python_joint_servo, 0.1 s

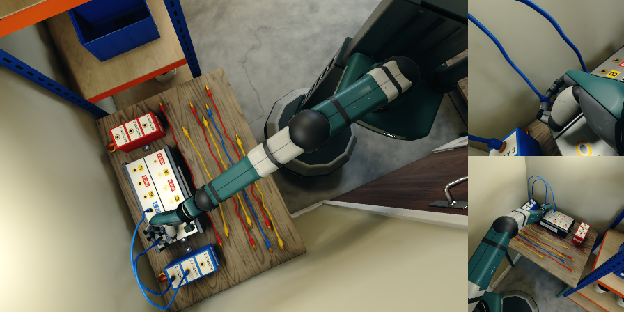R joints 33 65 65 -18 81, 783 -428 122, 92 11 -38, 8 -99 -10, 0, tips 18 35 105, 19 57 108, 7 45 63. Torso joints 657. Base. Camera 522 -269 1032, -11 -6 -99, -42 91 -1
arm.servo_j([0.577, 1.134, 1.135, -0.322, 1.409])
arm.gripper.move(0.000)
arm.move_thumb(0.018, 0.035, 0.105)
arm.move_index(0.019, 0.057, 0.108)
arm.move_middle(0.007, 0.045, 0.063)
torso.move(0.657)
base.move(0.000, 0.000, 0.000)

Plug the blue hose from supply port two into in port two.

arm.servo_j([0.579, 1.122, 1.167, -0.340, 1.409])
arm.move_thumb(0.023, 0.057, 0.092)
arm.move_index(0.025, 0.033, 0.087)
